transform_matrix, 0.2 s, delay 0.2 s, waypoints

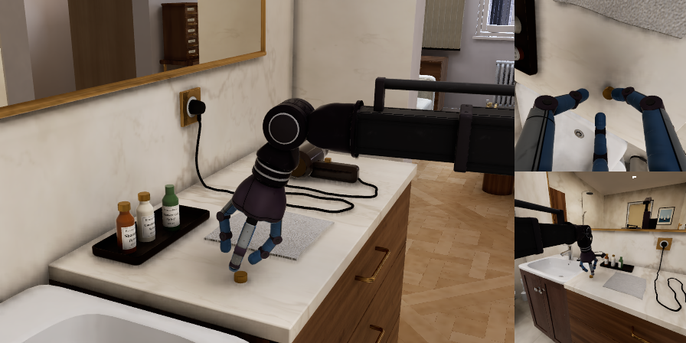R 132 -752 48, 4 -34 -94, 24 91 -33, 40, tips 0 -28 147, 24 13 147, -24 14 146. Camera 922 -338 476, -86 -41 -30, -43 90 0
matrix: -0.969 0.243 0.040 0.132 0.215 0.914 -0.345 -0.752 -0.120 -0.326 -0.938 0.048; gripper: 0.040; thumb: 0.000 -0.028 0.147; index: 0.024 0.013 0.147; middle: -0.024 0.014 0.146

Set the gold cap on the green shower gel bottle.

matrix: -0.972 0.236 0.001 0.131 0.236 0.971 -0.041 -0.751 -0.011 -0.040 -0.999 0.033; index: 0.025 0.014 0.147; middle: -0.024 0.014 0.147
